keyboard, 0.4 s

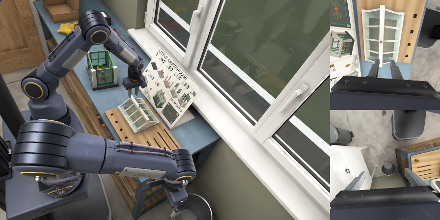R 122 740 259, 0 100 0, -42 0 91, 110. L -33 919 874, -1 100 0, -85 0 -53, 30. Base. Camera 1845, 12 76 64, 99 -16 0

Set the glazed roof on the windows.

L> d37 f25 s32 q1
